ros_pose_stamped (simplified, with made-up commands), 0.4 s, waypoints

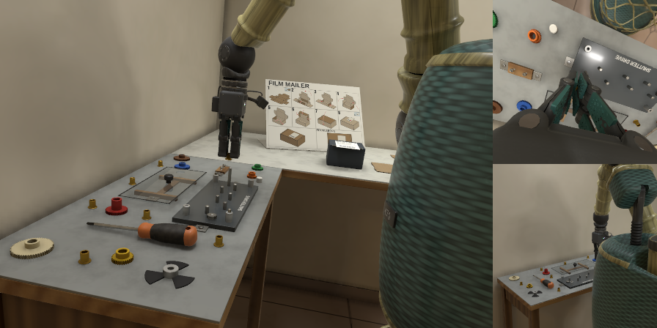R 514 -294 96, 0 -1 -100, 3 100 -1, 5. Base. Camera 405 589 293, 7 -97 -25, -99 -9 9
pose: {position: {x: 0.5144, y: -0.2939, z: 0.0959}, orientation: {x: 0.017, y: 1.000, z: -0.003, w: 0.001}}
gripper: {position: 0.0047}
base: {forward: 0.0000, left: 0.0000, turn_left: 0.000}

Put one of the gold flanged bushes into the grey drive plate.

pose: {position: {x: 0.5053, y: -0.2719, z: 0.0858}, orientation: {x: 0.017, y: 1.000, z: 0.001, w: 0.000}}
gripper: {position: 0.0000}
